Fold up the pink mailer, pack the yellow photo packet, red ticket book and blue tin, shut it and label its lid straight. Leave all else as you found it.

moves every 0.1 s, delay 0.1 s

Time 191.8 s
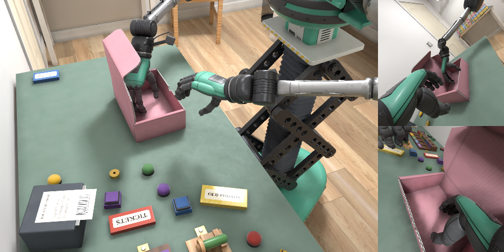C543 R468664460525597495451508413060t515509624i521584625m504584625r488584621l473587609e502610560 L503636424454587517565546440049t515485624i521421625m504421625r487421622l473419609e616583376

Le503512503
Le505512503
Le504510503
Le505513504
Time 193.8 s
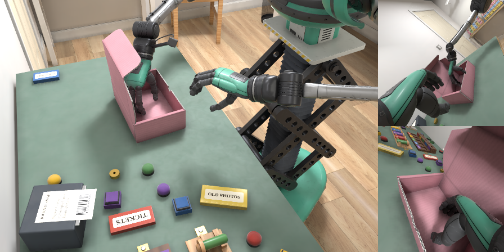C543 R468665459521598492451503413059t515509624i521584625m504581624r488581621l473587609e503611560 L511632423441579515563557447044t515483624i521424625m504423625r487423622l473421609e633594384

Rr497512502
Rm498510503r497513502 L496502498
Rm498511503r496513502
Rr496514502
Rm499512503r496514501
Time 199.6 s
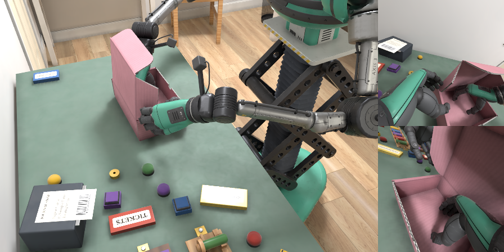C543 R468665458521597491451503413057t515509624i521584625m504578624r488580621l473587609e502612560 L479638425464553577586487549048t515484624i520420625m504421625r487421622l473419609e600629402

Rm499501503r500508502 L484496523506485491500t500502500i501501500m500499500r500498500l500498500
Rm499502503r500509502 L480495518506485491500t500503500i501499500m500498500r500497500l500497500
Rm499503503r499510501 L477496513507485492500i501497500
Rm499504503r499510501 L474497509507485492500i501496500m500498500
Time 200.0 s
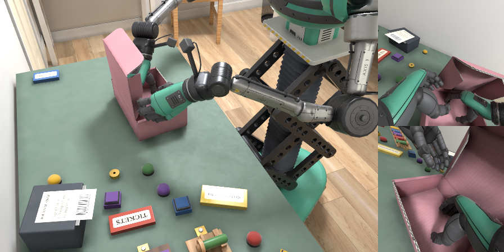C543 R468665459521597491451503413058t515509624i521584625m504579625r488582621l473587609e502612560 L473636433454551573572472564051t515487624i521422625m504420625r487419622l473417609e593633409

Rm499504503 L473499505507486493500m500499500
Rm499505503r499510501 L473501502507487493500t500504500i501493501m500497500r500497500l500497500
Rm499505503 L473503498506488494500i501492501m500497500
Rm499506503r499510501 L482504500503493495500m500496500
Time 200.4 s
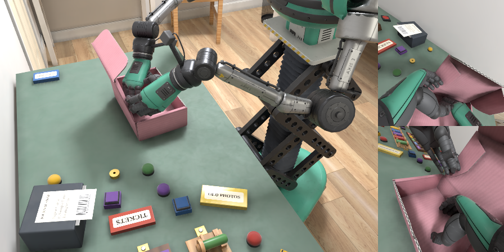C543 R468665459521597491451503413058t515509624i521584625m504581625r488583621l473587609e502612560 L464634435445548568555460573057t515489624i521418626m504418625r487417622l473414609e582634416

Rm499506503r498510501 L494504503499499497500i501495500
Rm499507503r498510501 L510503507495507499500i501496499m500496500
L523503510491513500500e519498485
Rm499508503r498511501 L530502512489516500500m500499500e524497481
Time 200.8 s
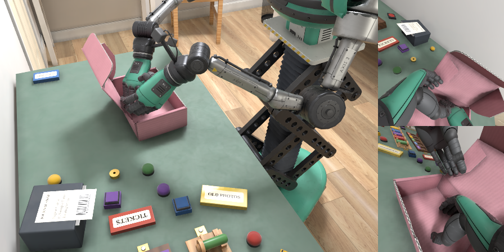C543 R468665459521597491451503413059t515509624i521584625m504581625r488584621l473587609e502612561 L465634437447551567555461574062t514491624i522414626m504414625r487416622l473413609e585634414

Rm499509503 L532501512489516500500i500498500m500501500e524495481
L532500512489517500500
Rm499510503r498511501 L531500512489516500500i499501500
Rm499510503r498511501 L520501507493512500500i499503500m500501500
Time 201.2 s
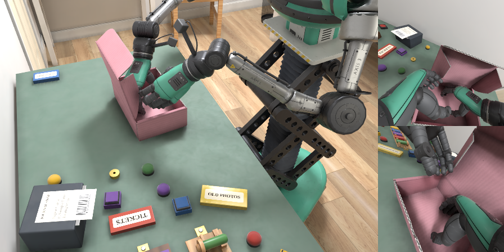C543 R468665459521597491451503413059t515509624i521584625m504582625r488584621l473587609e502611561 L480634442461562568570473566063t515491624i522412625m504415625r487416622l473413609e594632407

Rm499511503 L507502502i499503500
Li500502500
Rm499512503r497511501
L497502498
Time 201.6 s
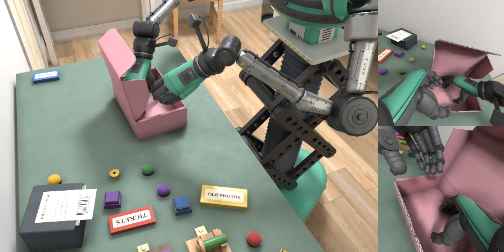C543 R468665459521597491451503413059t515509624i521584625m504582625r488585622l473587609e502611561 L484634444466565568575475561061t515491624i521415625m504416625r487416622l473413609e596631406

hold
Rm500513502
R502518503t500498500i500502500m500515502r497513500l500502500 L499502495499499499500
R501506505m500516502 L508499483496496496500
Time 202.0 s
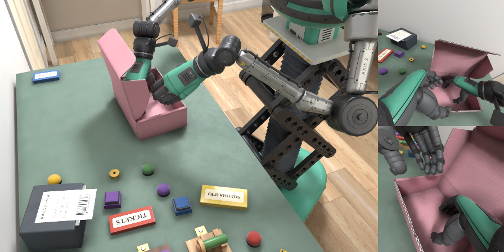C543 R468665459520598491451503413059t515509624i521585625m504583625r488585622l473587609e502611561 L485634444466565568575475561061t515491624i521415625m504416625r487416622l473413609e596631406

R500490506i500501500m500516502r497513500 L518496471493492493500t500502500i500498500m500498500r500497500l500499500
R497469506 L523494465491491492500
R497451507m499502500r501495500 L525493464491490492500l500499500
R501446514501502500500m500491499r502490500 L526493465491490492500l500498500
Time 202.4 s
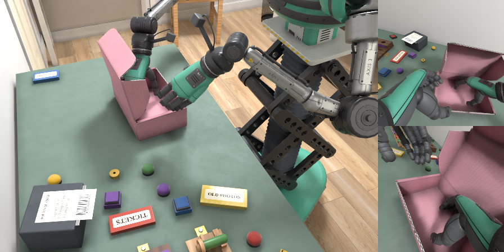C543 R467657461524597495451507413070t515508624i521586625m504599627r485598622l473589609e500607563 L491633432465574558566476571064t514493624i521414625m504414625r487413622l472412609e601628400

R506452522501504502500m500489498r502490500e495480524 L525494465491490491500t501503500i500498500m500497500r500498500l500497499
R510461532501506504500m500492499 L522494464491491491500
R512469540501507505500t500498500i500502500m500498499r501500500l500501500 L519495462491490491500
R510477546500507504500 L517495461491490491500e506483485
